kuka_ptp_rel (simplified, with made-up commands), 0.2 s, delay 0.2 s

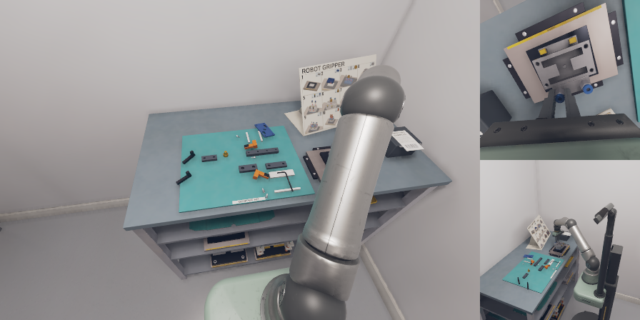R joints 28 45 -17 73 13 64 150, 537 -386 99, 0 0 -100, 28 96 0, 16. Torso joints 531. Base. Head -9 49. Camera 10 138 660, 65 -10 -75, -15 -99 0

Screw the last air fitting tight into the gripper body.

PTP_REL {A1 0.03, A2 0.11, A3 0.09, A4 -0.22, A5 -0.08, A6 0.07, A7 -0.13}
GRIP(30.6)
